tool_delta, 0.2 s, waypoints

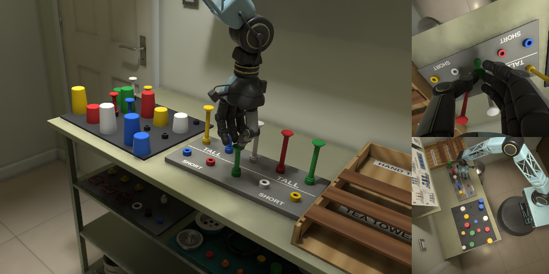R 110 403 825, 0 100 6, -49 -5 87, 5, tips 0 -15 175, 30 13 178, 0 13 178, -30 13 178. Camera 540, 3 44 90, 100 -6 0

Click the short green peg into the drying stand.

R500497508499500500501t500499501i500501500m500500500r500500501
